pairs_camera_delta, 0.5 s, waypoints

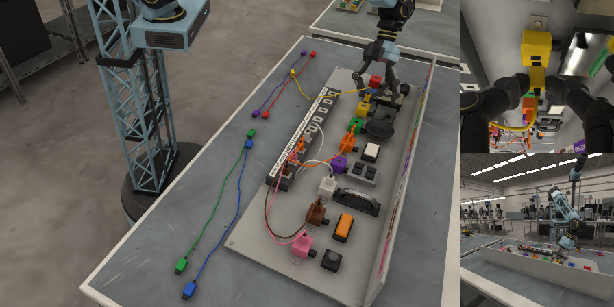R 480 -210 1195, -18 93 33, 90 29 -33, 13, tips 0 -20 175, 30 87 179, 0 17 177, -30 87 179. Base. Camera 773, 0 -72 -69

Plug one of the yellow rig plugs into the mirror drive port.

position x=-1 y=+2 z=+3 rotation rx=-2.2 ry=-0.5 rz=-0.5 grip=-13 thumb thumb_x=+0 thumb_y=+16 thumb_z=-6 index index_x=+0 index_y=+7 index_z=-2 middle middle_x=+0 middle_y=-27 middle_z=-12 ring ring_x=+0 ring_y=+7 ring_z=-2 | base forward=+0 left=+0 turn_left=+0.0
